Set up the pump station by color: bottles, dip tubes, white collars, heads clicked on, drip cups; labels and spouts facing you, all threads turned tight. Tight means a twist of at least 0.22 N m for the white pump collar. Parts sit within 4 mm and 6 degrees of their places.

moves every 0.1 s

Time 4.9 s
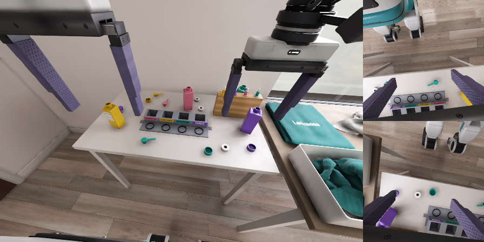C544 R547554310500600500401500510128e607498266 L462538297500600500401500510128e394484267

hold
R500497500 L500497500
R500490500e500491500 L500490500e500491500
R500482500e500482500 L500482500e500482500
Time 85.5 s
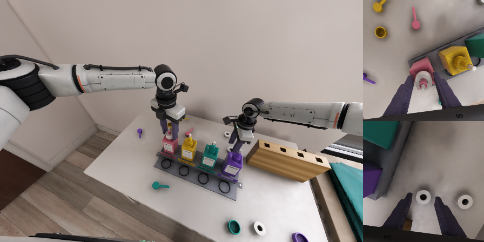C544 R567637337500600500512500599053e605537281 L488606334500600500585500447047e420528305

L500499501501442500500
L500500501501442500500e501497500
L500500500500442499500
L500500500500442499500e501496500
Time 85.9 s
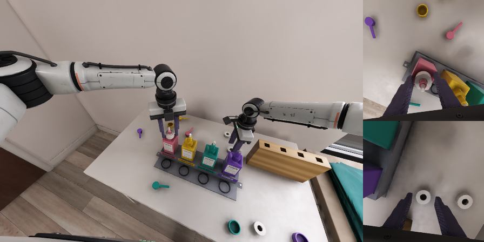C544 R567637337500600500512500599053e605537281 L488606335500600500594500533047e419527305

L500500500500442500500
L500499500500442500500e503493500
L500499500500442500500
L500500500500442500500
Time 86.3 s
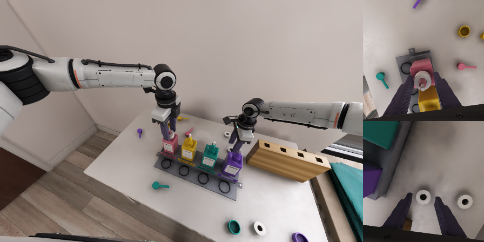C544 R567637337500600500512500599053e605537281 L488606335500600500534500594047e420524304

L500500500500442500500e502496500
L500500500500442500500
L500500500500442500500e501494499
L500500500500443499500
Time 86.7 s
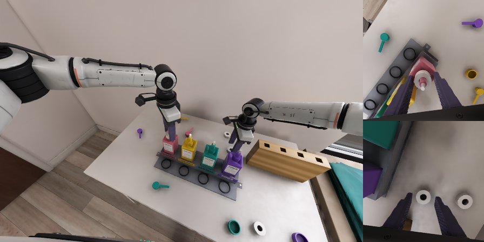C544 R567637337500600500512500599053e605537281 L488606335500600500448500585047e421523304

L500499500500443499500e501494499
L500500499499442500500
L501500500500446500486
L500500500500467500500e500495499
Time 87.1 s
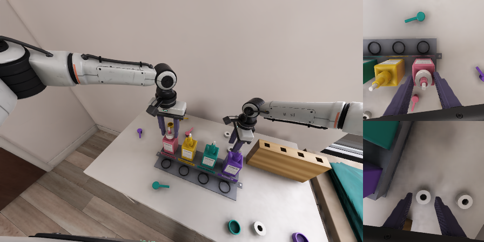C544 R567636337500600500512500599053e605537281 L488606334500600500403500525047e421520304

L500500500500489500500
L500500500500498500500
hold
L500500500500500500496
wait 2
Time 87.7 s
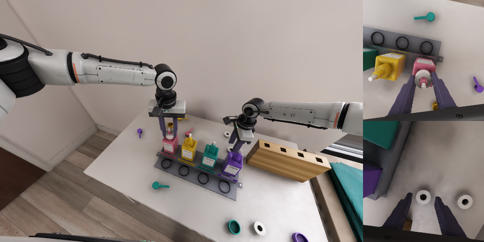C544 R567637337500600500512500599053e605537281 L488606334500600500400500506037e422520304

L500500500500523500500
L500500500500545500500
L500500500500552500500e500504501
L500500500500553500500
